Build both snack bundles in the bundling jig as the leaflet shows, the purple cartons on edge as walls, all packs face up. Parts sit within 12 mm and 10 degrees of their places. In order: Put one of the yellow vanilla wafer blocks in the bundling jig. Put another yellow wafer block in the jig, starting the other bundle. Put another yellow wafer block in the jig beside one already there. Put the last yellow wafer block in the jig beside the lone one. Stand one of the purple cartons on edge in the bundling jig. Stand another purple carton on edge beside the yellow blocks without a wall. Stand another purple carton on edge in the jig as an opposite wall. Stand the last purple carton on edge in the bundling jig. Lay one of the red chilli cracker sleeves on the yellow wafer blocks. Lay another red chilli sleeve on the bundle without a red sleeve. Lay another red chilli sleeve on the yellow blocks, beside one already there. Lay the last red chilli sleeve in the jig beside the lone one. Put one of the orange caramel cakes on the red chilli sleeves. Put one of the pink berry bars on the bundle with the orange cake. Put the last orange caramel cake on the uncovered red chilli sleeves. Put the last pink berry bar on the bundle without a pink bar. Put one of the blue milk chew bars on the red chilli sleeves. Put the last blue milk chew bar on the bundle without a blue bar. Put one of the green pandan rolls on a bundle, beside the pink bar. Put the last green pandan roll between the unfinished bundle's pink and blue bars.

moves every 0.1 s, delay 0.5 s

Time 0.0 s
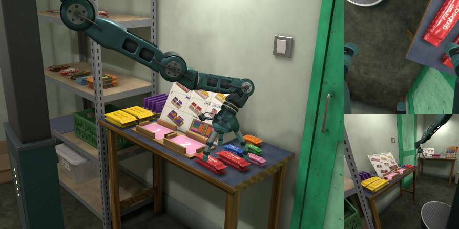C520 R552649554500600500583500555148t500416653i573542653m427542653e505571556

hold
R506502501500499496500t500501501i498499501m502499501
R514504502501498491500t500507502i491495503m509495503
R516504502501495490500t500503500i498499500m502499500
R512503501501491494500t500505501i494496502m506496502
R502506500499483499500t500512502i484491503m516491503
R492511499498475503500t500501500i499499500m501499500
R481512500497470504500t500505501i493496501m507496501
R474507500497470503500t500491497i511507496m489507496
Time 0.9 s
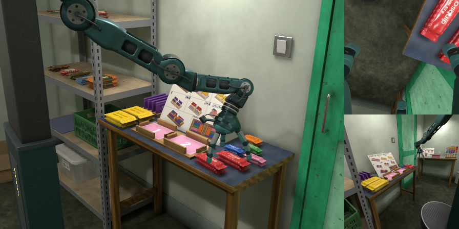C520 R557650554509600501581492558140t500421654i567539654m433539654e502574557

R467504500497471502500
R461501500498469502500
R455500500498466503500
R451499500498465503500
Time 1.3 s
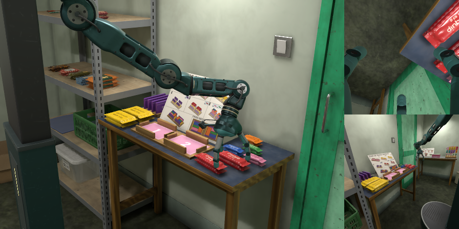C520 R556653554507600502563494577126t500426655i561535656m439535656e500577558

R451498500499466502500
R460497500499473501500
R472498501499481501500
R486499501500490501500
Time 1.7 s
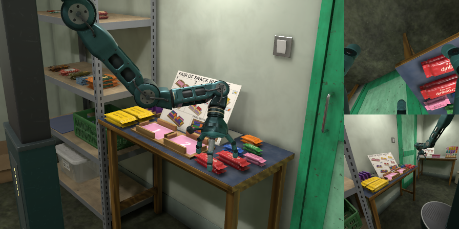C520 R542655554503600501524498597144t500419652i569540653m431540653e482595558

hold
hold
R501500500500500500500
R500500500
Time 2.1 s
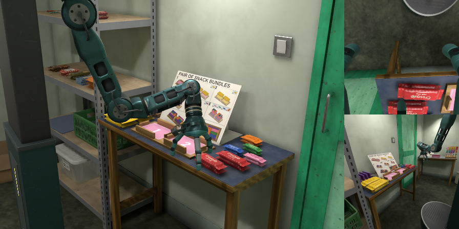C520 R523653554501600500478500598145t500419652i570540652m430540652e456609555

B500500505
B500500514
B500500525
R500500501 B500500535
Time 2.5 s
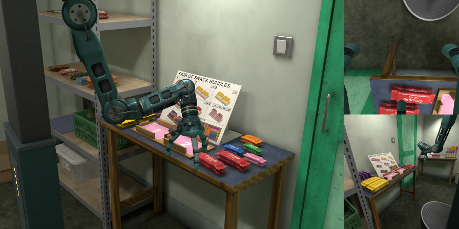C520 R521654554500600500475500597145t500419652i570540652m430540652e454609554

B500500545
B500500554
B500500562
R500500501 B500500568
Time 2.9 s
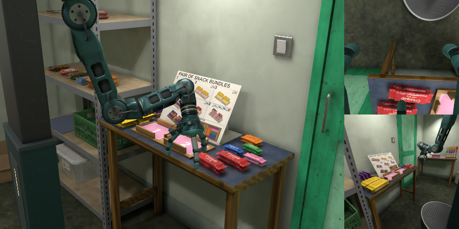C520 R521654557500600500472500596145t500419652i570540652m430540652e454609556

B500500574
B500500578
B500500582
B500500584
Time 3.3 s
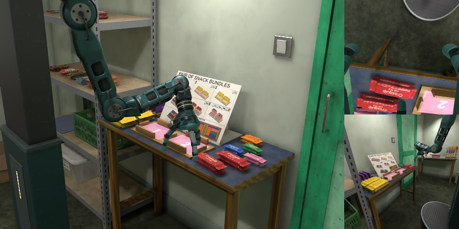C520 R517654573500600500458500591145t500419652i570540652m430540652e451609561

B500500585
B500500584
B500500582
B500500579
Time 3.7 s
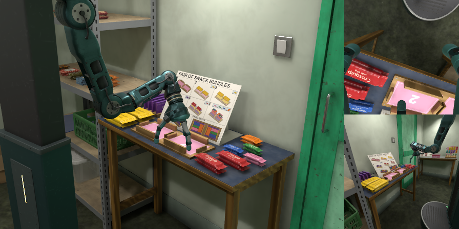C520 R506654595500600500439500579145t500419652i570540652m430540652e445609569

B500500575
B500500569
B500500561
B500500554
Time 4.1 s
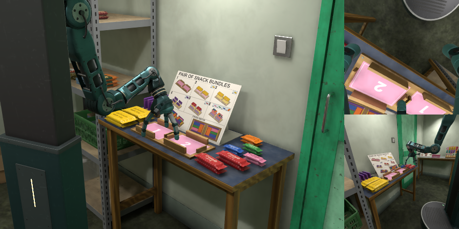C520 R490654615500600500422500562145t500419652i570540652m430540652e436609575

B500500545
B500500536
R501500499 B500500526
B500500516
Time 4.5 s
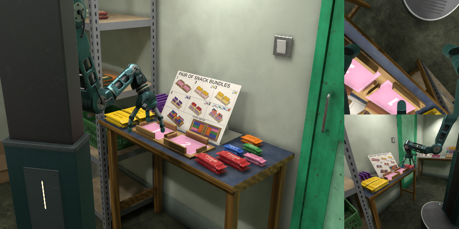C520 R472654629500600500411500545145t500419652i570540652m430540652e428609579

B501500506
B507500500
B516500499
B527500499
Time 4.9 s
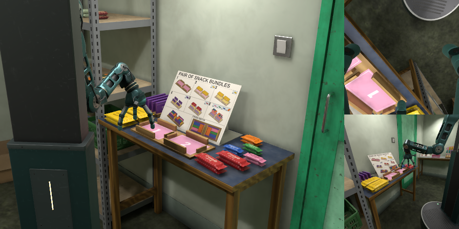C520 R462654634500600500406500535145t500419652i570540652m430540652e423609580

B537500500
B547500500
B554500500
B561500500
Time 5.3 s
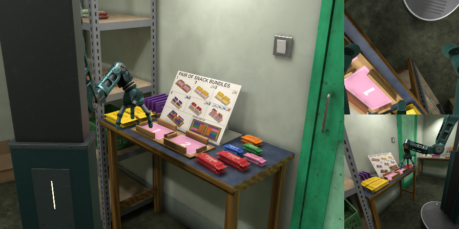C520 R461653637500600501406500534145t500419652i570540652m430540652e423609583

B566500500
B569500500
B571500500
B572500501
